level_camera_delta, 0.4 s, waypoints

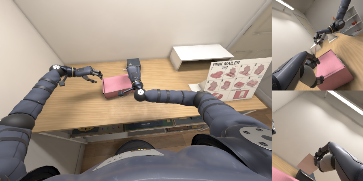R -50 419 473, -23 50 83, -13 -87 48, 0, tips 15 42 123, 23 53 125, 5 52 124, -10 43 56, -22 42 51. L -270 479 437, 49 86 13, -82 51 -26, 40, tips 15 -19 124, 23 -74 125, 6 -74 125, -10 -41 66, -21 -39 59. Base. Head -10 55. Camera 1412, 0 81 58, 100 0 0

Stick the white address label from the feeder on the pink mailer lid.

R423518480500498500500t501515494i499491496m500492496r499500501l501500501 L501501508490491530501t500500500i500500500m500500500r500500500l501500501 B500500500
